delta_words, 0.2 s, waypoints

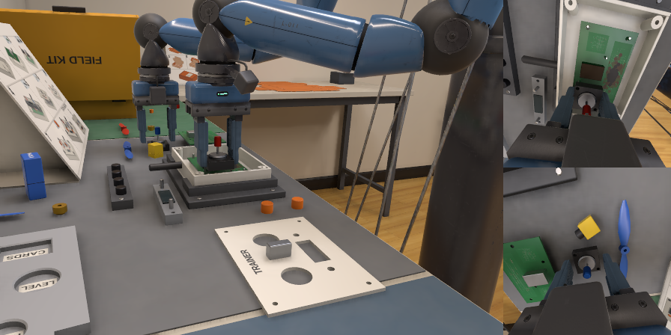R -208 207 878, 0 100 0, -93 0 -36, 54. L -52 183 635, 0 100 0, 93 0 36, 43. Base. Camera 238, 1 30 95, 100 -3 0

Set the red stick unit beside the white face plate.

R right 1 up 24 tipaway 0 L right 2 up 19 near 8 close 10 B500500500
